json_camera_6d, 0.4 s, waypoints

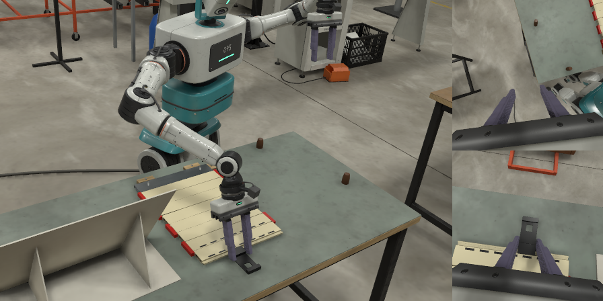R 40 285 1480, 12 96 24, -83 23 -51, 44. L 365 -356 2019, 0 93 36, -89 17 -43, 65. Base. Camera 1006, 8 -86 -50
{"right": {"position": [0.040, 0.285, 1.480], "rotation": [0.552, 0.139, -0.822, -0.825, 0.232, -0.515], "gripper": 0.044}, "left": {"position": [0.365, -0.356, 2.019], "rotation": [0.463, 0.322, -0.826, -0.886, 0.167, -0.431], "gripper": 0.065}, "base": [0.000, 0.000, 0.000]}

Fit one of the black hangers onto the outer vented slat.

{"right": {"position": [-0.011, 0.300, 1.448], "rotation": [0.551, 0.138, -0.823, -0.826, 0.230, -0.514], "gripper": 0.039}, "left": {"position": [0.365, -0.356, 2.019], "rotation": [0.463, 0.323, -0.826, -0.886, 0.168, -0.431], "gripper": 0.065}, "base": [0.000, 0.000, 0.000]}
